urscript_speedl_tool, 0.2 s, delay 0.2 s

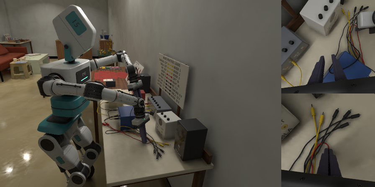R 51 680 919, 19 97 -13, -55 0 -84, 2. L 19 530 1152, 30 94 -17, -50 0 -87, 23. Base. Camera 696, 1 36 93, 100 -4 0

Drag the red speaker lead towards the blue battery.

speedl(in_tool([0.011, 0.106, -0.008, -0.06, -0.01, 0.21]), a=5) # right
rq_move(255) # right
speedl(in_tool([0.000, 0.000, 0.000, 0.00, 0.00, 0.00]), a=5) # left
rq_move(209) # left
set_base([0.000, 0.000, 0.00])
